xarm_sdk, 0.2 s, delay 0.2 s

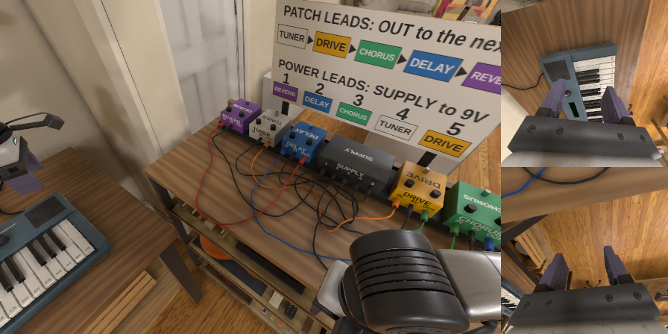R 329 -99 123, 0 0 -100, -37 -93 0, 60. L 430 561 149, 0 0 -100, -67 -74 0, 59. Base. Camera 237 19 515, 66 16 -73, 23 -97 0
right.set_servo_cartesian([328.8, -98.8, 122.9, -179.8, -0.1, -21.9])
right.set_gripper_position(540)
left.set_servo_cartesian([430.0, 561.1, 148.6, 180.0, 0.1, -42.2])
left.set_gripper_position(537)
base.move(0.0, 0.0, 0.0)

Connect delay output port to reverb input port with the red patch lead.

finish()
